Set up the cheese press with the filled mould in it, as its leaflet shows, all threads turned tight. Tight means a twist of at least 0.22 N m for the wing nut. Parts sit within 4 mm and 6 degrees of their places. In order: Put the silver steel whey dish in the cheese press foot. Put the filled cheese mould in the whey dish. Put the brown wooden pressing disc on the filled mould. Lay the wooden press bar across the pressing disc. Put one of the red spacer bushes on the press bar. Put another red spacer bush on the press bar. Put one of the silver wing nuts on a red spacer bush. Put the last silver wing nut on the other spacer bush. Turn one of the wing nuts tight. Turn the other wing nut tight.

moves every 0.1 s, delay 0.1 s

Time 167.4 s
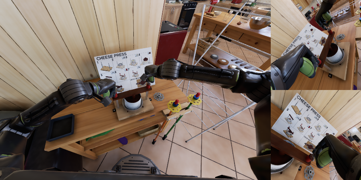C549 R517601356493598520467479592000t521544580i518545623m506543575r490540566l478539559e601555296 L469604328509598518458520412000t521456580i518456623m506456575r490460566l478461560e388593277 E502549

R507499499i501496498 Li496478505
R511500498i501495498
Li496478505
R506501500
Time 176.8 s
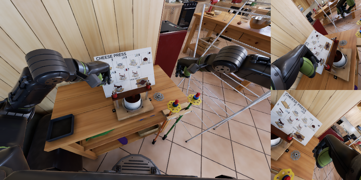C549 R554584347493598520467479592000t521544580i518547624m506543575r490540566l478539559e624549266 L468578326509598518458520411000t521456580i517452625m506456575r490460566l478461560e391580288 E502549

hold
hold
R490501501
R478503504
R467506506
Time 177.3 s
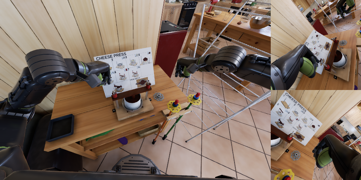C549 R551585348493598520467479592000t521544580i518547624m506543575r490540566l478539559e622549270 L468578326509598518458521412000t521456580i517452625m506456575r490460566l478461560e391580289 E502549

R461507507
R459507508e476498533
R458506508
R458506507
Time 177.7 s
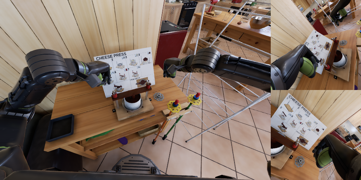C549 R535588351493598519467479592000t521544580i518547624m506543575r490540566l478539559e612548284 L468578326509598518458520411000t521456580i517452625m506456575r490460566l478461560e391580289 E502549

R460506507
R468506506
R478504504
R489501501
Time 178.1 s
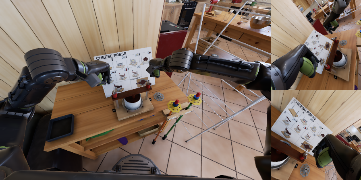C549 R519591354493598519467480592000t521544580i518547624m506543575r490540566l478539559e602549294 L468578326509598518458520411000t521456580i517452625m506456575r490460566l478461560e392580289 E502549

R497499499
hold
hold
hold
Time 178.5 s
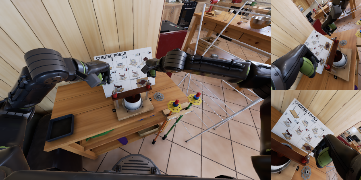C549 R518591355493598519467479592000t521544580i518547624m506543575r490540566l478539559e601550294 L468578325509598518458521412000t521456580i517452625m506456575r490460566l478461560e392580289 E502549

hold
R507505500
R513511500
R514513499e509504493
